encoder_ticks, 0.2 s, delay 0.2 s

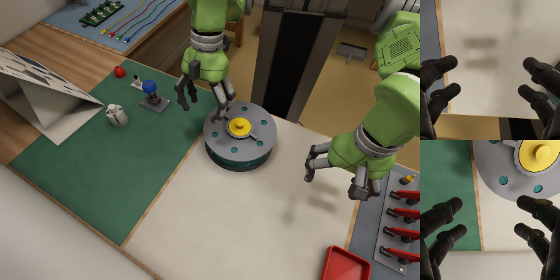R joints -3 -36 82 79 115 150 42, 450 -194 167, 20 -5 -98, 22 98 0, 60, tips 18 -38 147, 18 38 147, -18 38 146, -18 -38 146. L joints -11 -7 80 34 129 136 -140, 527 114 116, 0 0 -100, -17 -99 0, 73, tips 19 44 147, 18 -44 147, -18 -44 146, -18 44 146. Torso joints 770. Base. Camera 771 -59 576, -49 -20 -85, -29 96 -5
2016,1640,2981,2948,3352,3755,2524,60,18,-38,147,18,38,147,-18,38,146,-18,-38,146,1928,1967,2964,2431,3515,3598,452,73,19,44,147,18,-44,147,-18,-44,146,-18,44,146,770,0,0,2048

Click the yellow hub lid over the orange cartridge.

done
